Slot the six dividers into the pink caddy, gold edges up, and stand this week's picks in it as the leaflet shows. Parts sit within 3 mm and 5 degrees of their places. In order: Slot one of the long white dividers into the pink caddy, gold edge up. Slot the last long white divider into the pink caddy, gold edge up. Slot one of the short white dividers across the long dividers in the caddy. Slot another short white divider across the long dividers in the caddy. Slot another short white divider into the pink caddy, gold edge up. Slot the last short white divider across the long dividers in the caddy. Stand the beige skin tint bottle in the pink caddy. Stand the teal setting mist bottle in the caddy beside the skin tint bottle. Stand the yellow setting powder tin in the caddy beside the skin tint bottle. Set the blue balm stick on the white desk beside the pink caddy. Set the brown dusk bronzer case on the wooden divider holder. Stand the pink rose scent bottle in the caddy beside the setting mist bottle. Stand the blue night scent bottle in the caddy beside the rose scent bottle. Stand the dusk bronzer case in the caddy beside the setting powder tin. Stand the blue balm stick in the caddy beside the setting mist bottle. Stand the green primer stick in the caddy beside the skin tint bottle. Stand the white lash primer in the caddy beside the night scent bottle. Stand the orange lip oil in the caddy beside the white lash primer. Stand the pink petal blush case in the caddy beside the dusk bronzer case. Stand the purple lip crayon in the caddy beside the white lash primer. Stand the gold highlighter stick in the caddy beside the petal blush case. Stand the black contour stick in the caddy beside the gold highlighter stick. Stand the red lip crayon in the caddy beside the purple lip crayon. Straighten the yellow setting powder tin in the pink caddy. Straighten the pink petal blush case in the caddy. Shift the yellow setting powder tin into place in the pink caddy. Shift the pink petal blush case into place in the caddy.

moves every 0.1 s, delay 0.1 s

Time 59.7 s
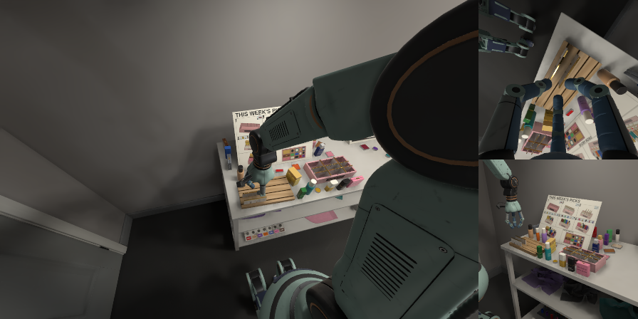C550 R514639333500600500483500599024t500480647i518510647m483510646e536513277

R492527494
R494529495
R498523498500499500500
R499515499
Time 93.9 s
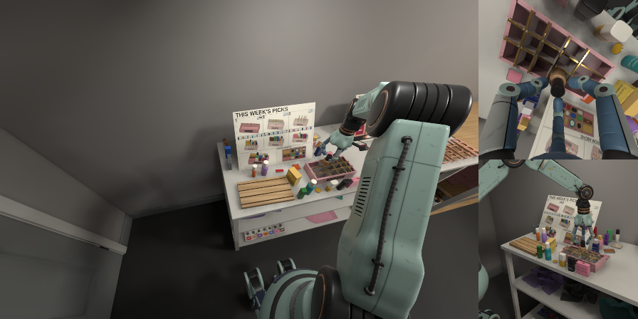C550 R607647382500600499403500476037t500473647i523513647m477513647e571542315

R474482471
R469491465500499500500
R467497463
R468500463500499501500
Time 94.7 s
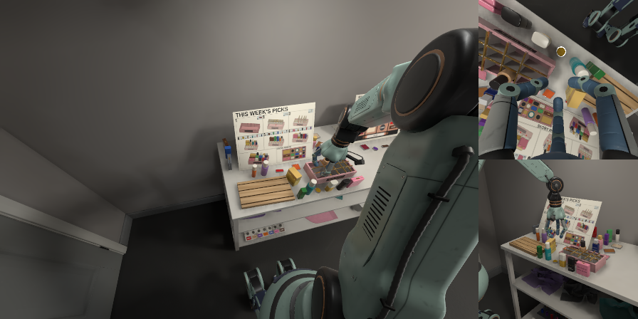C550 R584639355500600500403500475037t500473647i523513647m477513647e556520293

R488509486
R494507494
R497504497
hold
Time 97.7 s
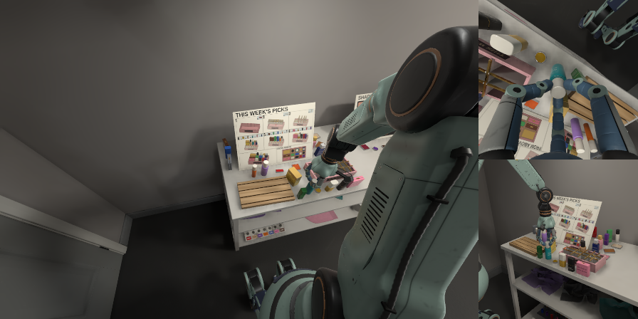C550 R577650346500600500403500474019t500482646i516509647m485508647e555520293

R512452511
R522459520500501500500
R530468528
R535481534
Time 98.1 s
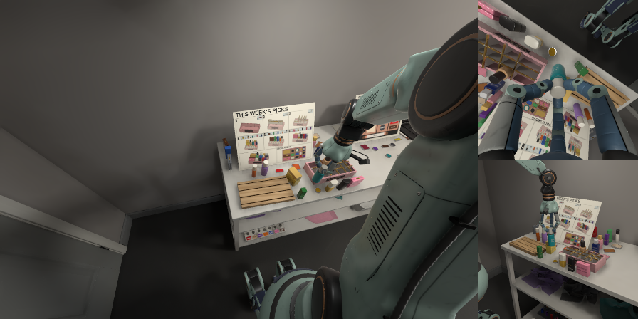C550 R583629352500600501403500474019t500482646i516509647m485508647e554516286

R538491537499501500500
R539498538
R539499538
R539500537
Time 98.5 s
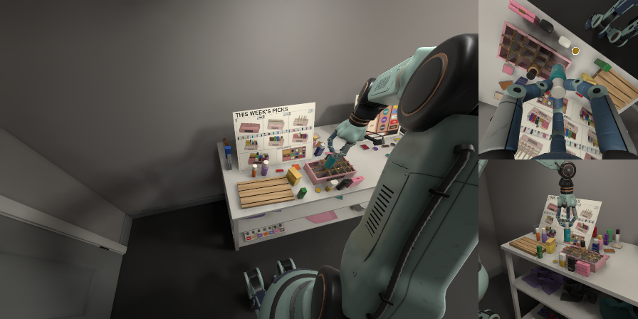C550 R599624367500600499403499475019t500482646i516509647m485508647e562524297

R537500534501501500500
R528500527
R520500519
R511499511
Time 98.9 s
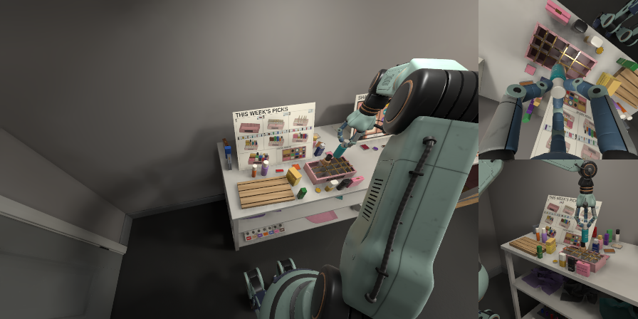C550 R614624382499600499403499476019t500482646i516509647m485508647e573537309

R504499504
R501500501501500499500
hold
hold
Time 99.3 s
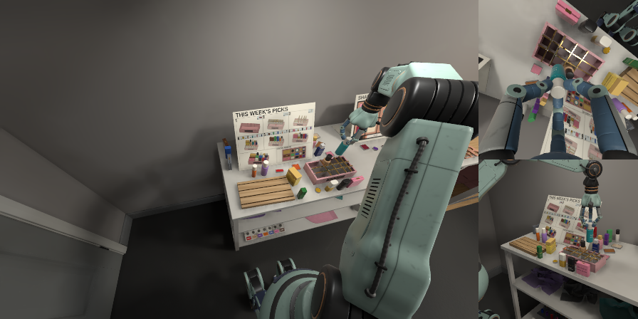C550 R617624385500600500403500476019t500482646i516509647m485508647e575540311

hold
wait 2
Ri489493494
hold
hold
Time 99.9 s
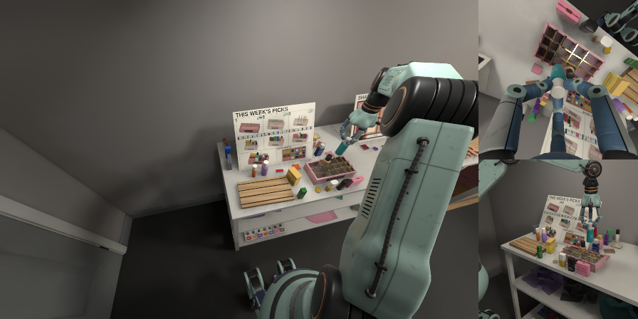C550 R617624385500600500403500476019t500482646i516509647m485508647e575539311

R500501501
R499504501
R499515501
R500527500
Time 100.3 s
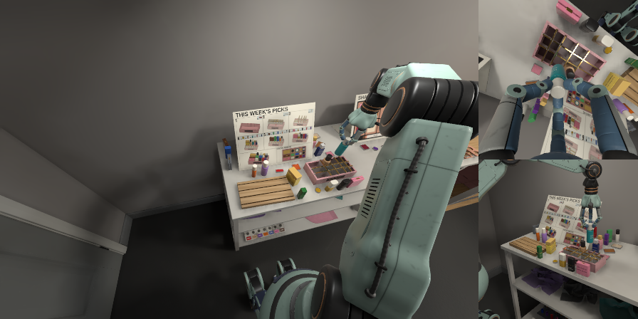C550 R617625385500600500403500476019t500482646i516509647m485508647e575540311

R501532500
R501533501
R500534501
R500532500500500500500
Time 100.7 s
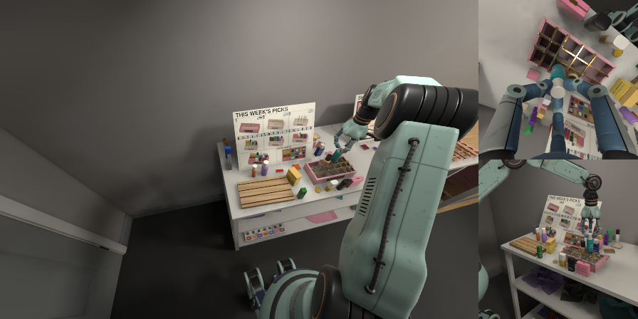C550 R617640385500600500403500476019t500482646i516509647m485508647e576544314

R500527499
R500520500
R500511500
hold
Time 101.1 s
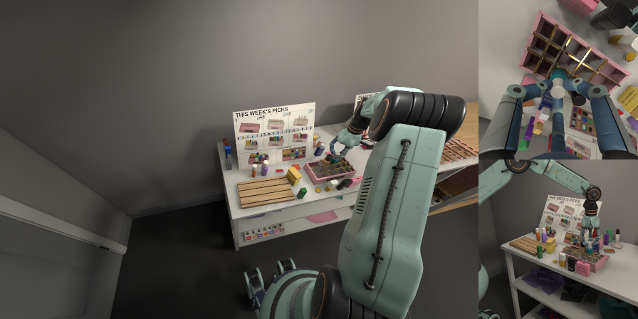C550 R617650385500600500403500476019t500482646i516509647m485508647e577548317

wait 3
Rt500505498i494497497m505497497
Rt500500501i499500500m501500500
Rt500498500i502501500m498501500
Rt500496500i504502500m497502500
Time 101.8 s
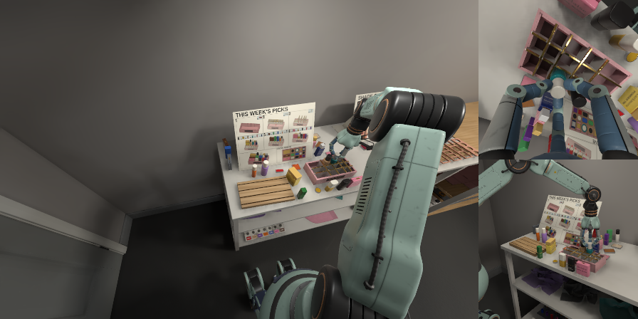C550 R617651385500600500403500476021t500481647i516509647m485508647e577548317

Rt500492499i507504499m492505499
Rt500494500m493504500
Ri503502500m495503500
hold
